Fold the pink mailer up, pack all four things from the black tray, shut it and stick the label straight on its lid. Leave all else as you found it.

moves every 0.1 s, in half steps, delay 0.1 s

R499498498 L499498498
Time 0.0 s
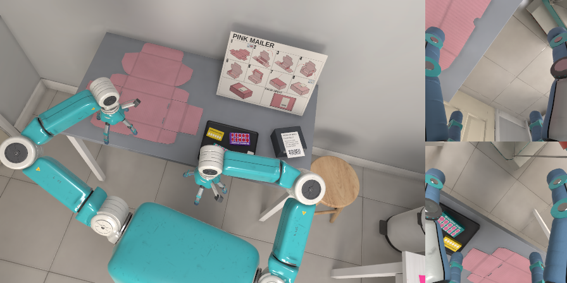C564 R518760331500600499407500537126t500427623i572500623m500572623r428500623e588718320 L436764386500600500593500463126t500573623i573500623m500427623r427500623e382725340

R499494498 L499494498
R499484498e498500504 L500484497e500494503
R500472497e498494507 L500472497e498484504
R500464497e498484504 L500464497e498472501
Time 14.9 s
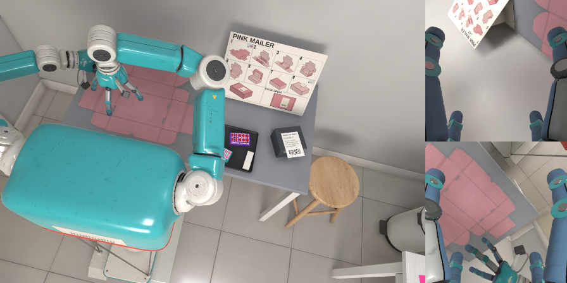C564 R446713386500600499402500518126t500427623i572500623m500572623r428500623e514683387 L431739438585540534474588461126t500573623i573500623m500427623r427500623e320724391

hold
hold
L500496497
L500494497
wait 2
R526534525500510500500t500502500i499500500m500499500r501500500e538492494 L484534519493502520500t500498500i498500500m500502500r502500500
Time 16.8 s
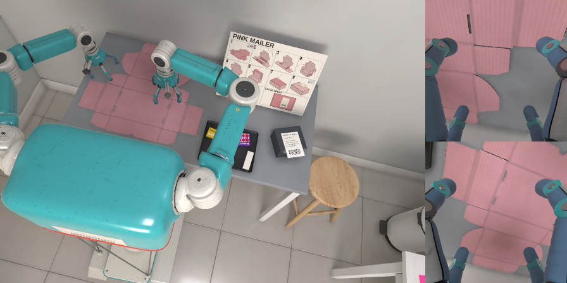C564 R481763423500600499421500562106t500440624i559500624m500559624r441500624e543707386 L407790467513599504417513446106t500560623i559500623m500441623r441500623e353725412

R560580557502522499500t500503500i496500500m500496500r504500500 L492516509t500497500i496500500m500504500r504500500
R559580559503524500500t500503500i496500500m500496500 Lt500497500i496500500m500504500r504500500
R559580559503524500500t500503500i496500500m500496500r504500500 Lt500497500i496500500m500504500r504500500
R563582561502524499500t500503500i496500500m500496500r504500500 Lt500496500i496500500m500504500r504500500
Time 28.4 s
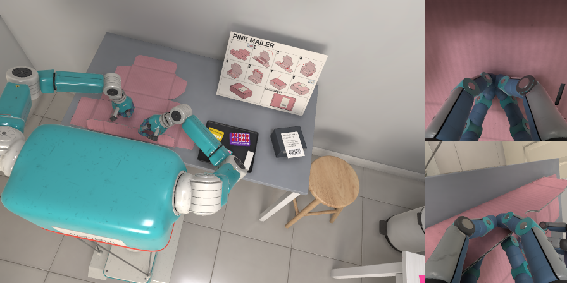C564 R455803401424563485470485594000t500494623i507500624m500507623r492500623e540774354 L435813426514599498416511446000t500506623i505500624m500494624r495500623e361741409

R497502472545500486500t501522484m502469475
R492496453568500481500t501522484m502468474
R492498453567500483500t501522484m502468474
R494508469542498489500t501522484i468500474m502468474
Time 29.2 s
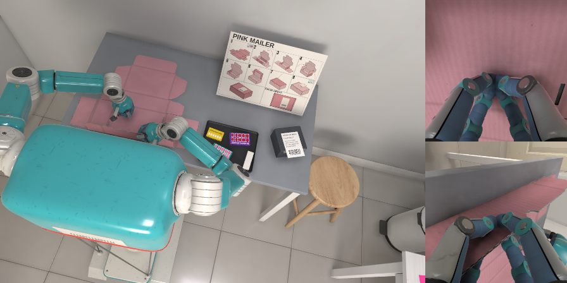C564 R454802394430570516467449579000t500494623i507500624m500507623r492500623e547777342 L435813426514599498416511446000t500506623i505500624m500494624r495500623e361741409

hold
L489474496
L482434496
L484404505r532500473
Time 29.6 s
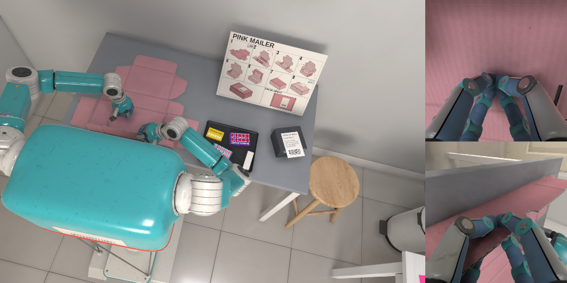C564 R454802394430570516467449579000t500494623i507500624m500507623r492500623e547777342 L433809425513599497416510446000t500506623i505500624m500494624r495500624e358737410

L479406498
L453436468498500494500e436458491
L424472432495500486500
R500516497 L409488415495500484500
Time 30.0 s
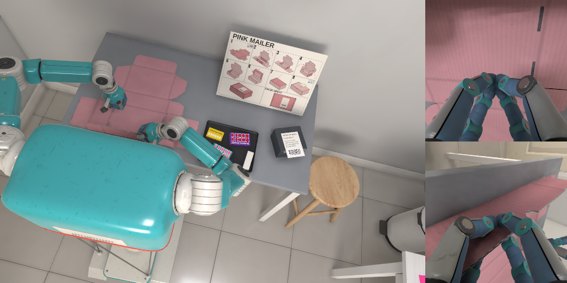C564 R454802394430569516467449579000t500494623i507500624m500507623r492500623e547777342 L428794422515599497416511446000t500506623i505500624m500494624r495500624e350730410

L411490414497500482500
L414488415495500484500t500483489i474500481m500527481r526500481
L416496421495500484500t500490494i484500489m500517489r516500490
L438536451496500488500t500497498i493500496m500508496r506500497
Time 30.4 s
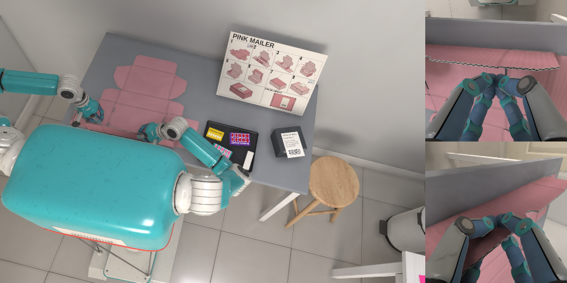C564 R454802394430570516467449579000t500494623i507500624m500507623r492500623e547777342 L409791403528596494419520446000t500506623i505500624m500494624r495500624e325726395

L462570489m500508496
L480554533499500498500i493500496m500508495
L491520564m500508495
L508500574
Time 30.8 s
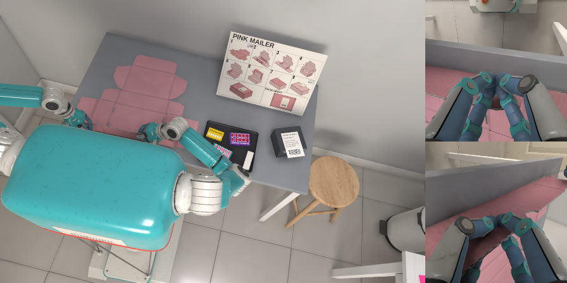C564 R454802394430570516467449579000t500494623i507500624m500507623r492500623e547777342 L399801399533594492420524445002t500508624i506500624m500493625r494500624e316727386

L529498568r507500496
L551498555t500496497
L565500534i493500496e556520545
L572498506m500507496
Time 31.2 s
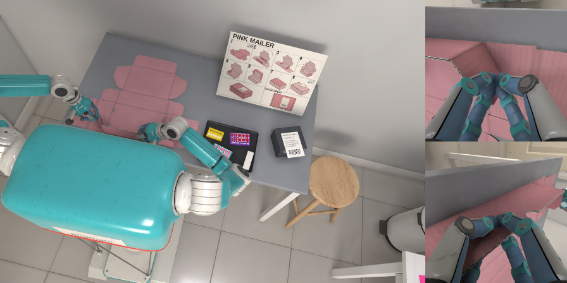C564 R454802394430570516467449579000t500494623i507500624m500507623r492500623e547777342 L407801414533594492420524445002t500508623i506500624m500493624r494500624e326731395

L571498482r506500496
L560498457
L547498445
L526498458
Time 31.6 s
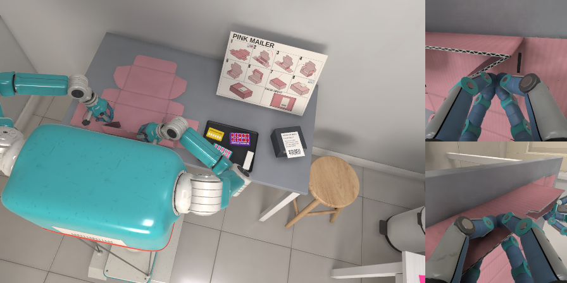C564 R454802394430570516467449579000t500494623i507500624m500507623r492500623e547777342 L420801411533594493420524445002t500508623i506500624m500492624r494500624e334735400

L508492481
L495458514t500489493i482500488m500519488r518500489
L487422540t500481488i472500478m500529478r528500479
L489438536t500479486i470500476m500531475r530500476
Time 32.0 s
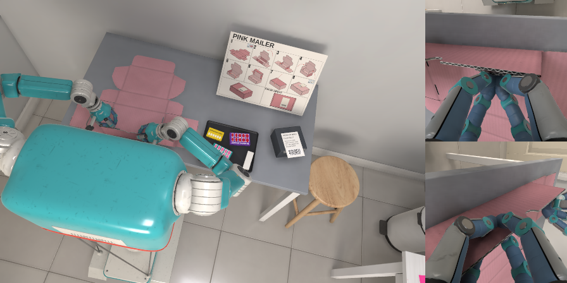C564 R454802394430570515467449579000t500494623i507500624m500507623r492500623e547777342 L422795408533594493420524445000t500507622i506500623m500493624r494500623e334731401

L496476515t500478485i468500474m500533473r531500474
Lr531500474
hold
Li468500473r532500474
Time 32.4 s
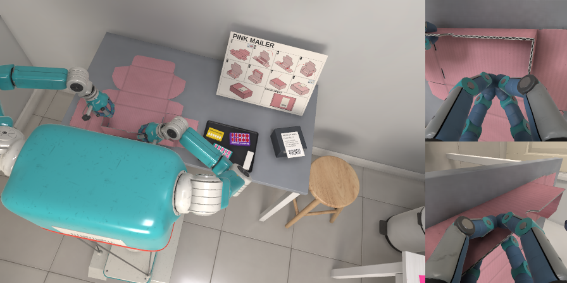C564 R454802394430570515467449579000t500494623i507500624m500507623r492500623e547777342 L422789411533594493420524445000t500506622i505500623m500494624r495500623e334729402

Lt500478485m500533473
L498500501t500484490i475500482m500526482r525500483
L500502503t500490494i484500490m500517489r516500490
Lt500497498i494500497m500507496r506500497
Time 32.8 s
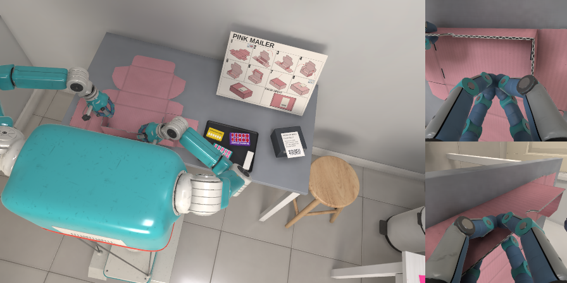C564 R454802394430570515467449579000t500494623i507500624m500507623r492500623e547777342 L421790412533594493420524445000t500506623i505500624m500494624r495500624e334729402

Lt500497498
hold
hold
L472500549496498485500t500499498i496500497m500505496r503500497
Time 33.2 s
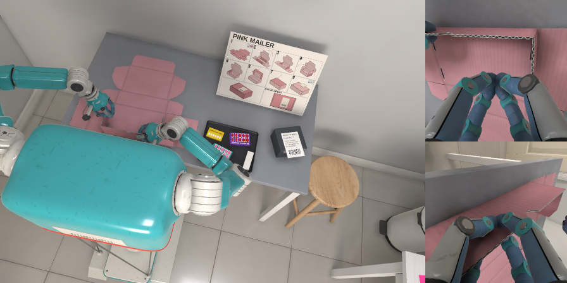C564 R454802394430570515467449579000t500494623i507500624m500507623r492500623e547777342 L422790412533594493420524445002t500508623i506500624m500492625r494500624e334729402

L443502597493496470500t500510500i509500500m500492499r491500500
L430504617491494464500t500520500i522500500m500479499r477500500
L435508613492494463500t500523500i526500500m500475499r474500500
L441528604494496462500m500480500
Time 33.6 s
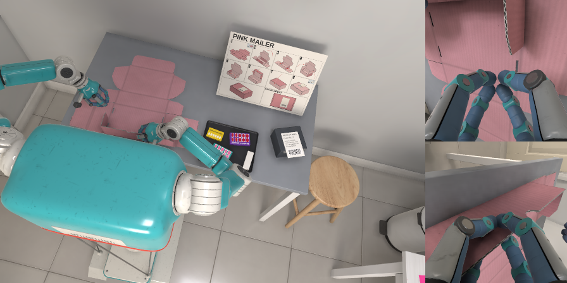C564 R454802394430570515467449579000t500494623i507500624m500507623r492500623e547777342 L412790428549587490426535442016t500516623i513500624m500487623r487500624e326730396

L444552592493498460500i511500500m500489500r489500500
L459576573495498466500t500502500i504500500m500496500r496500500
L477590552498498474500i501500499
L490564527499500486500
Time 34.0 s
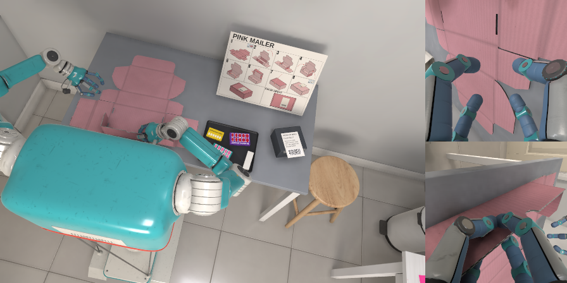C564 R454802394430570515467449579000t500494623i507500624m500507623r492500623e547777342 L401801448571569487440550438051t500532623i532500624m500468623r468500624e331743394

R500514500 L497524510m500501500r501500499
R500496500493502498500
R501476502484502499500 Lt500499500i499500500
R500454503481500502500 Lm500501500
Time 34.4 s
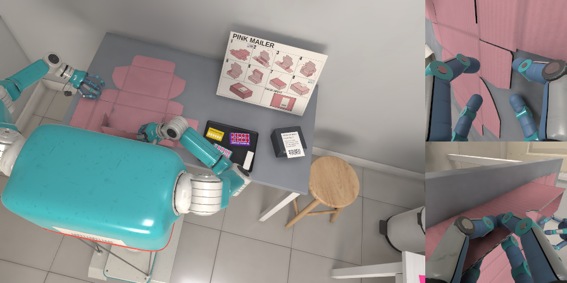C564 R454802394431570514467451581000t500494623i507500624m500507623r492500623e547777343 L400809451575564486443554438051t500532623i532500623m500468623r469500623e337750395

R500446500482500503500 L499498498
R499446498481500504500
R500450500482500503500t500520486i470500476m500471477r527500478 L502498499
R500468500488500501500t500522484i467500473m500469474r530500475 L516498495
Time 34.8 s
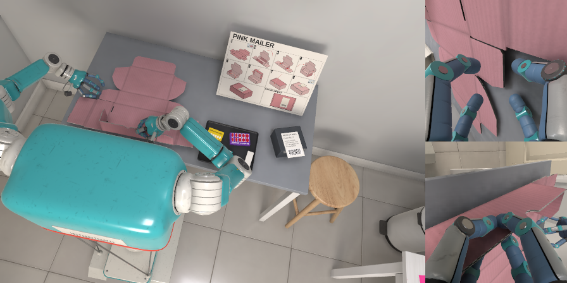C564 R454791394429570504468462587000t500494623i507500624m500507623r492500623e547774349 L399809451575565486443554438049t500531623i531500623m500469623r469500623e337750395

R500486500 L536496491e506498505
R502496499498500501500 L544496489e509500506
R500500497 L543498490e511504504
R499518496506500498500 L527500492e507504502
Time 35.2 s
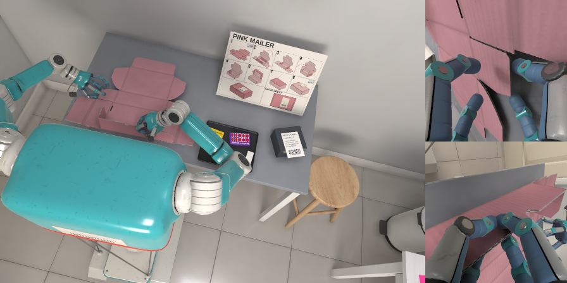C564 R454787394428570501468466588000t500494623i507500624m500507623r492500623e546772352 L406809450575565487443554438049t500531623i531500623m500469623r469500623e338750395

R498538491515500496500 Le503500500
R499548488518500497500 L502496499
R498548487518500497500 L503494498i497500500m500503500r503500500
R499548488518500497500 L512474496501500504500i495500500m500505500r504500500
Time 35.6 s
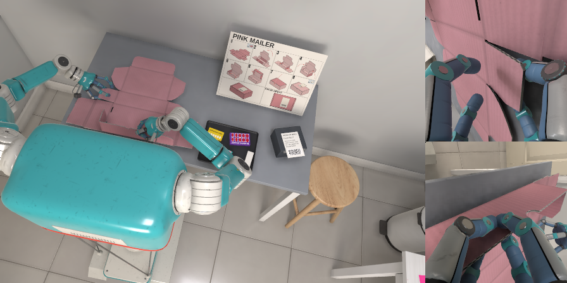C564 R454794393430571507467459585000t500494623i507500624m500507623r492500623e547775347 L409809450575565487443554438049t500531623i531500623m500469623r469500623e339750396

R499546488518500497500 L527450492501500512500m500505500
R498530491510500497500 L545448486504500519500i498500500m500502500r499500500
R501516494503500498500 L557462480505500526500t500491497i490500496m500510496r511500496
L564482479505500534500t500483494i479500490m500522490r523500490
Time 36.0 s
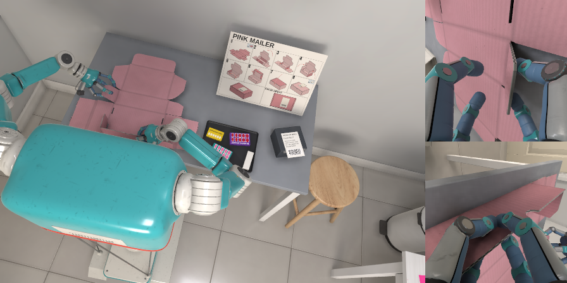C564 R454802392430570516467449579000t500494623i507500624m500507623r492500623e547778341 L415801448570571488439550439045t500532623i527500623m500473623r471500623e338744398

L570498483506500535500t500479491i473500485m500527485r530500485
L569518486506500538500t500490496i487500494m500514493r516500493e574470545
L562536486505500544500t500508506i515500508m500485508r487500508
L547540490507500542500t500511507i518500508m500481508r480500511
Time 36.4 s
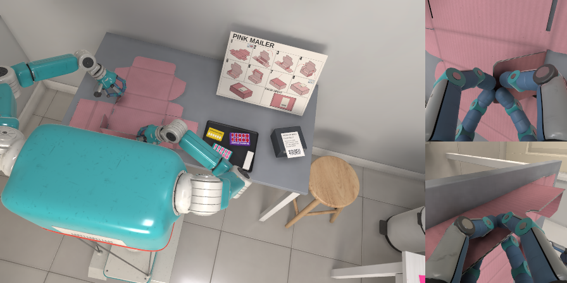C564 R454802392430569517467448579000t500494623i507500624m500507623r492500623e548778340 L429802445549587491427535441011t500514616i510500616m500490616r494500612e348736407

L524524492506500525500t500514508i519500507m500479508r483500508
Lt500509504i507500502m500493502
Lt500502501i501500500m500500499
Li497500499
